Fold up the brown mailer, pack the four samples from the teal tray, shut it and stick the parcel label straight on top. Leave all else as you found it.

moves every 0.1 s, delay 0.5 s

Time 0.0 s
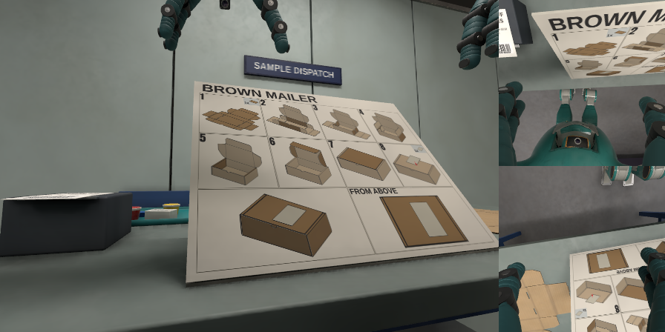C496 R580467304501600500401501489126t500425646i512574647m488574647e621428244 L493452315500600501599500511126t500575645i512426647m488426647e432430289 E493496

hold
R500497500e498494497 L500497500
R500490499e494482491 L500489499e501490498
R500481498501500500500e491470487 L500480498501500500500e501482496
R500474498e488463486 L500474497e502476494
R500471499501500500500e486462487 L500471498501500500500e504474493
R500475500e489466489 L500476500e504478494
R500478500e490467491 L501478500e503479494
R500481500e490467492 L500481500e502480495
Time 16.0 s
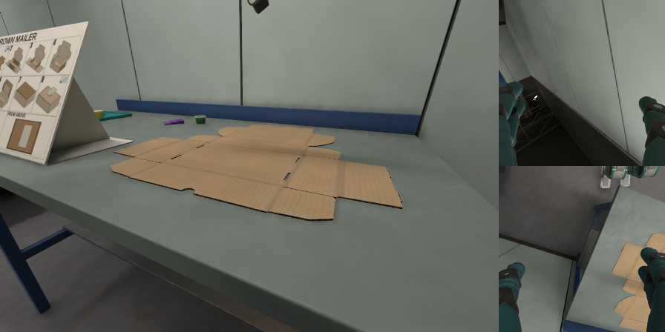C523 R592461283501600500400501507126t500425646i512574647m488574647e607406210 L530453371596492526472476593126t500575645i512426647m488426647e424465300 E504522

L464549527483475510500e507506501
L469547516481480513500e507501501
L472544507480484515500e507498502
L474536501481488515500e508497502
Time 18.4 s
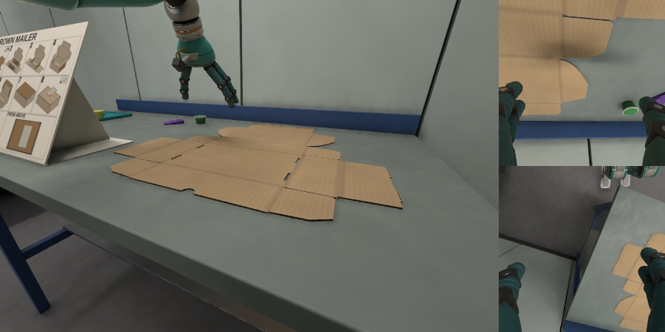C523 R592461283501600500400501507126t500425646i512574647m488574647e607406210 L473509396510589545408492538126t500575645i512426647m488426647e440473302 E504522

hold
R500501501501499501500
R500501502501497502500
R499501502502496502500e502501499
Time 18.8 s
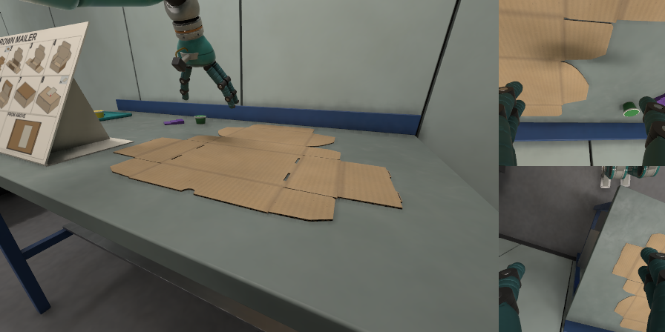C523 R592461283501600500400501507126t500425646i512574647m488574647e607406210 L473509396510589544408492537126t500575645i512426647m488426647e440473302 E504522

R499502502502495503500
R499502503503493504500e504503497
R499504504504492505500
R498503505505491505500e506505496
R497503506506490506500e506505496
R497503507506489507500e508506497
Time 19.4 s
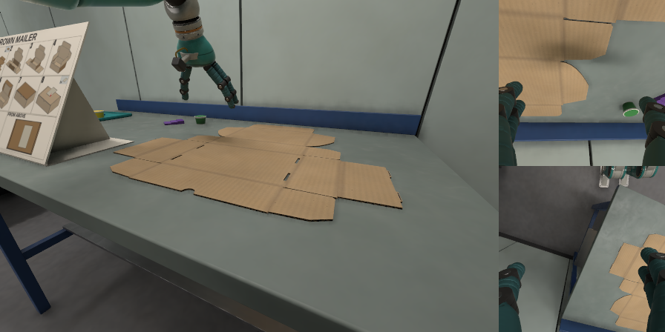C523 R592461284498600502400498502126t500425646i512574647m488574647e609407210 L473509396510589544408492537126t500575645i512426647m488426647e440473302 E504522

R497504508507487507500e510509497
R496504509509486507500e511510497
R495504509510486507500e512511496 L500501500
R494502510512485507500e512511496
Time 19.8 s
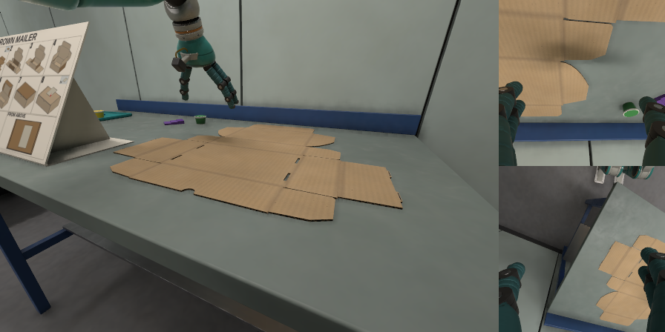C523 R590463287489599509401490487126t500425646i512574647m488574647e611409208 L473509396510589544408492537126t500575645i512426647m488426647e440473302 E504522

R493503511513484508500e512513498
R492503512514483508500e513514499
R492502513515483507500e513515500
R491501514517483507500e513515500
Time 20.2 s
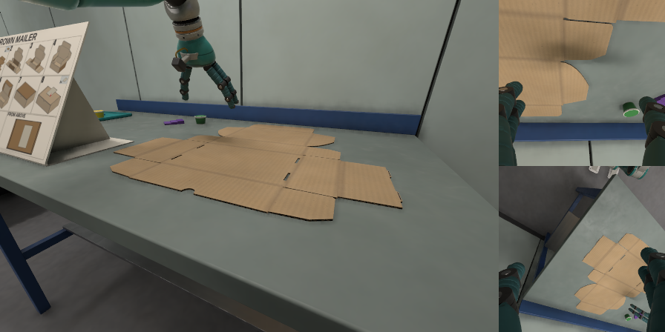C523 R588464291476595518408483466126t500425646i512574647m488574647e616414207 L473509396510589544408492537126t500575645i512426647m488426647e440473302 E504522

R489501515518483506500e513517502
R488499516520483506500e513517503
R487499517521483506500e513518504
R486498517522484505500e512518505
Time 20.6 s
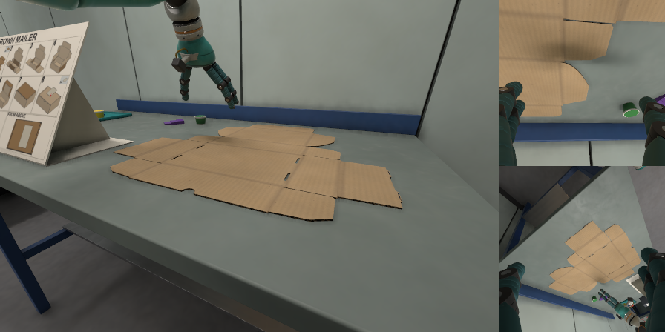C523 R585465295462588527419482443126t500425646i512574647m488574647e622420206 L473509396510589544408492537126t500575645i512426647m488426647e440473302 E504522

R485498517523485504500e512519506
R484497518525486503500
R484496518526487502500
R482497518526487502500
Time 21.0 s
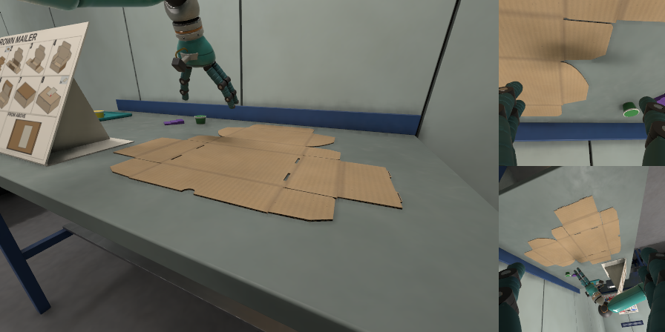C523 R579465303444573539441498419126t500425646i512574647m488574647e627427207 L473509396510589545408492537126t500575645i512426647m488426647e440473302 E504522

R481496518527489501500
R480496518527490500500
R478496517528492499500
R477497517528493498500e504518519
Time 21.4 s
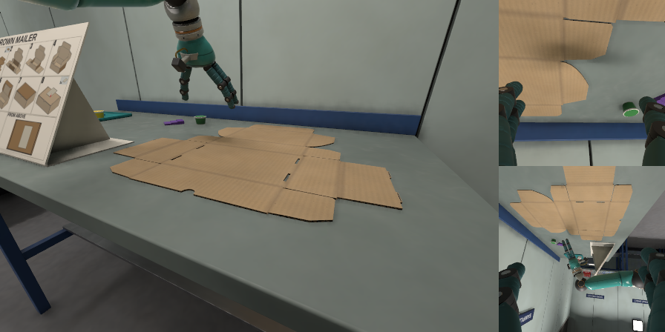C523 R573464310432557547458523412126t500425646i512574647m488574647e632436211 L473509396510589544408492537126t500575645i512426647m488426647e440473302 E504522

R476497517527494496500e503517521
R474496517527495495500e501515524
R473498515526497494500e499513524
R471500514526498493500e497512526
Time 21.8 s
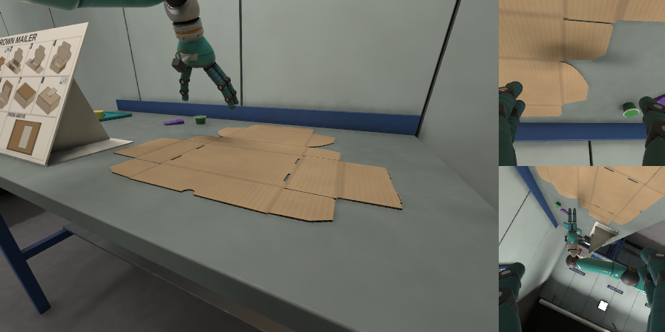C523 R564462318424536554472556422126t500425646i512574647m488574647e635444218 L473509396510589544408492537126t500575645i512426647m488426647e440473302 E504522

R471502513525499491500e497511524
R469502511525500490500e495509527
R468505510524501488500e493508527
R467506508523501486500
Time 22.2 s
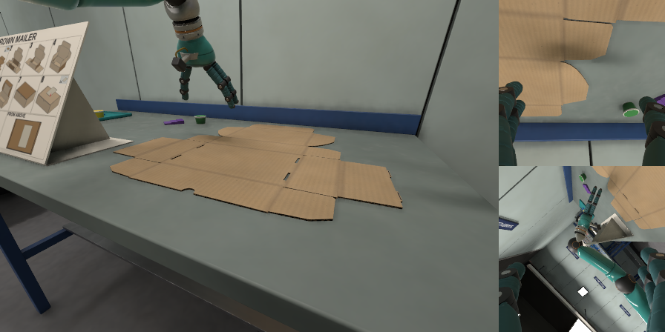C523 R551460327420517558484587453126t500425646i512574647m488574647e636451228 L473508396510589545408492537126t500575645i512426647m488426647e440473302 E504522

R466508506522501485500
R466508504521501484500e487499527
R466510502521501482500e486500527
R465514500520501479500e484499528
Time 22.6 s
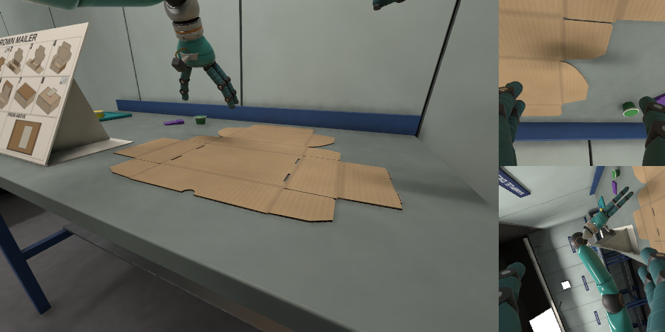C523 R540461331421507561496599483126t500425646i512574647m488574647e634455240 L473509396510589544408492537126t500575645i512426647m488426647e440473302 E504522

R463518500517500479500e480496530
R458526501509501481500e471491536
R456534505491503490500e465492539
R460539509471506503500e463496537
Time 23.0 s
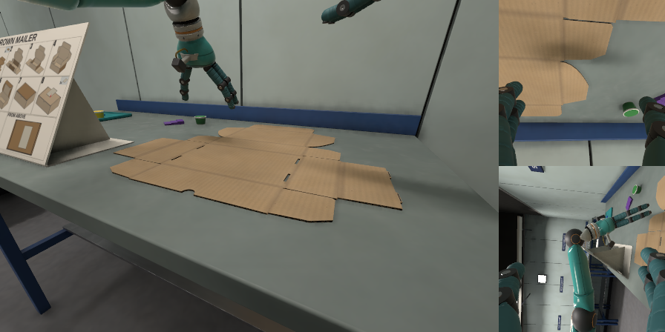C523 R525464334423505564520597516126t500425646i512574647m488574647e628456252 L473509396510589544408492537126t500575645i512426647m488426647e440473302 E504522

R468537512459511514500e465498531
R475534513455516520500e469498525
R480531512455521520500e471499521
R483530510456524519500e471500519
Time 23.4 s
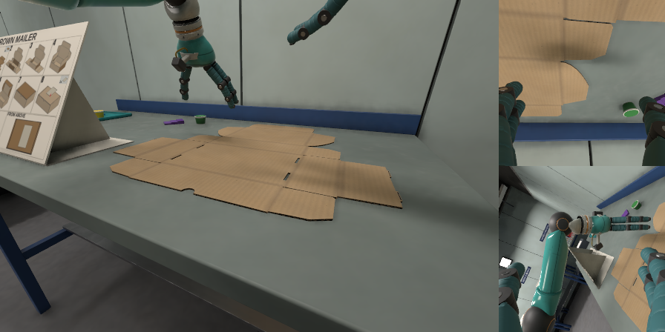C523 R508473334427515566546583531126t500425646i512574647m488574647e616453267 L473508396510589545408492537126t500575645i512426647m488426647e440473302 E504522

R485529507458526517500e471500517
R489528505460528515500e473500514
R490525501461529513500e474499512
R494524498463530511500e475500511
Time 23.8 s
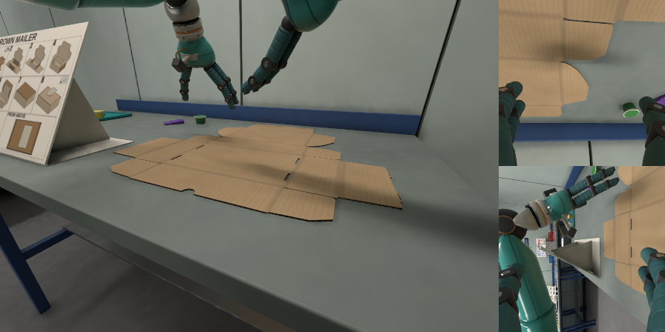C523 R495490340432539563525592470126t500425646i512574647m488574647e602453279 L473509396510589544408492537126t500575645i512426647m488426647e440473302 E504522

R499521497466532509500e478502509
R507516497469533506500
R515511497472533503500
R521508497476531500500e492503503
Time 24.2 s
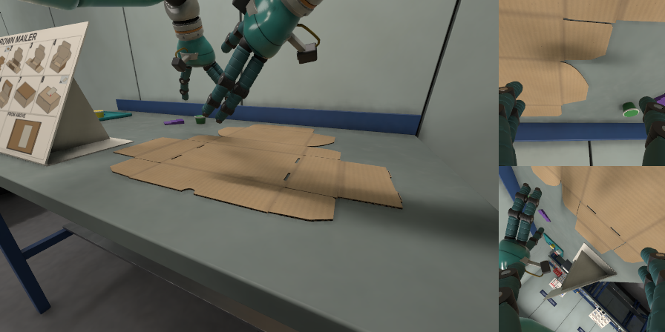C523 R490503343445561557481557420126t500425646i512574647m488574647e590453286 L473509396510589545408492537126t500575645i512426647m488426647e440473302 E504522

R523503496480528498500e496504502
R524501494482525498500e499503501
R523499493484522497500e500502500
R522498492486520496500e500502500
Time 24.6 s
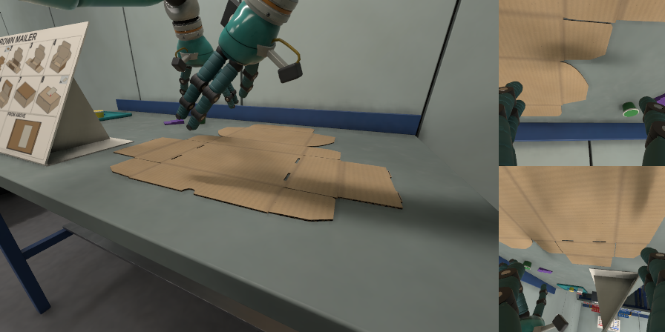C523 R492512341461580545436512424126t500425646i512574647m488574647e583454289 L473509396510589545408492537126t500575645i512426647m488426647e440473302 E504522

R520497491487518496500e500502500
R518498491488516496500e499502501
R516496491489515497500e500501500
R514496490490513497500e501502500
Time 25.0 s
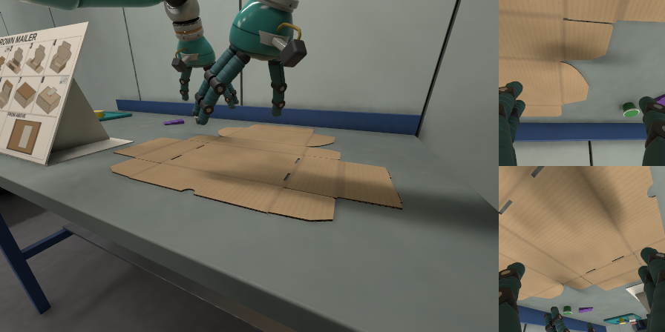C523 R502513338479592532411495455126t500425646i512574647m488574647e583455289 L473509396510589544408492537126t500575645i512426647m488426647e440473302 E504522

R513495491491511497500e500501500
R511497491492510497500e499501501
R509495493493508497500e499500500
R508496494494507497500e498501501
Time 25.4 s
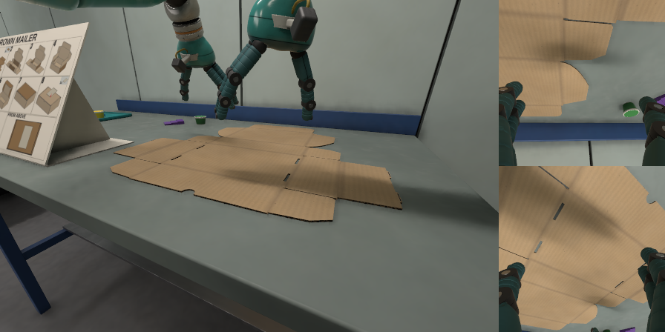C523 R511512334491598518402494482126t500425646i512574647m488574647e583456289 L473509396510589544408492537126t500575645i512426647m488426647e440473302 E504522

R506497495496505498500
R505499496497504498500
R503498497498503499500
R501499498
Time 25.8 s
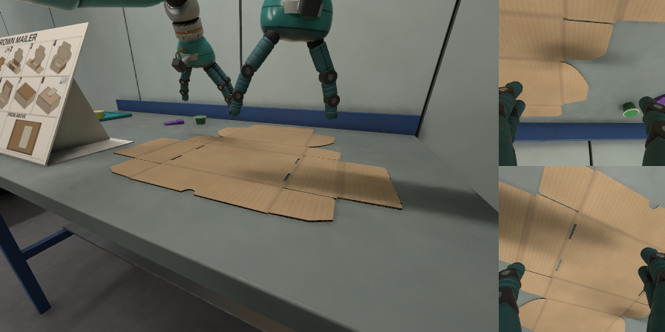C523 R516510330497600507400497499126t500425646i512574647m488574647e583456289 L473509396510589544408492537126t500575645i512426647m488426647e440473302 E504522

hold
hold
R500506501t500502500i500499500m500499500 L495504500t500498500i500502500m500502500
R500512501t500509500i500491500m500491500 L490507500t500491500i500509500m500509500
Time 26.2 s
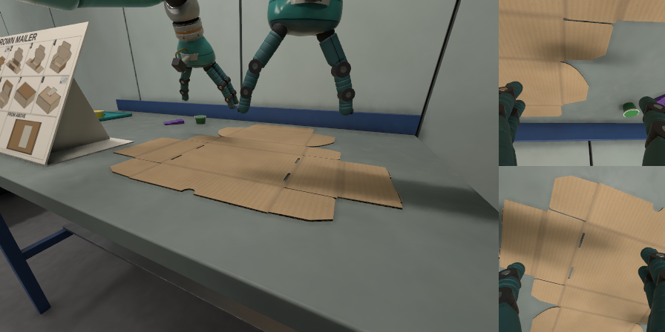C523 R519509328500600501400500507126t500425646i512574647m488574647e583456289 L473509396510589544408492537126t500575645i512426647m488426647e440473302 E504522

R500516500499500500500t500512500i500488500m500488500 L488509501t500488500i500512500m500512500
R500515500t500511500i500489500m500489500 L488508501t500489500i500511500m500511500
R500515500t500508499i500490499m500490499 L488509501t500492500i500511500m500511500
R500514500t500506500i500489500m500489500 L489508501t500494500i500511500m500511500
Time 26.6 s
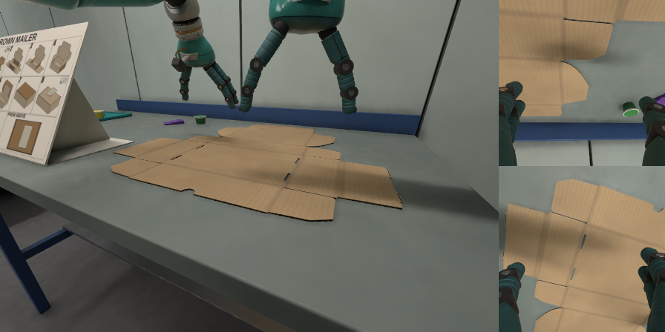C523 R519509327500600501400500507126t500426646i512573647m488573647e583457289 L473509396510589544408492537126t500574646i512427647m488427647e439473302 E504522

R500514500t500505500i500489500m500489500 L488508501t500495500i500511500m500511500
R500514500t500506500i500495500m500495500 L488509500t500494500i500511500m500511500
R500509500t500507500i500496500m500496500 L489508500t500493500i500511500m500511500
Rt500499500 L489508501t500492500i500511500m500511500
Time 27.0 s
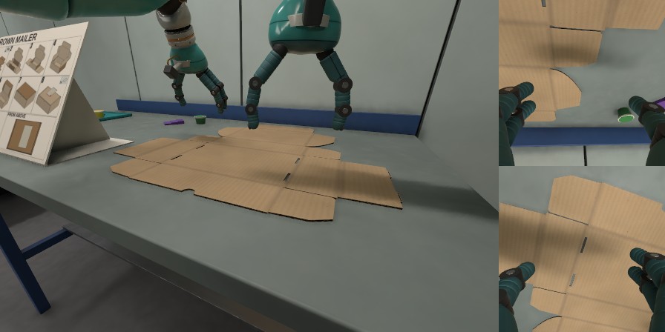C523 R519516327500600500400500507103t500439646i512559647m488559647e583460290 L467513396510589544408492537102t500561646i512441647m488441647e436476302 E504522

Rt500507501i500490500m500490500 L488508501t500491500i500512500m500512500
Rt500503500i500499500m500499500 L488509501t500491500i500512500m500512500
Rt500506500i500497500m500497500 L488508501t500491500i500512500m500512500
Rt500501499i500504500m500504500 L488509500t500491500i500512500m500512500
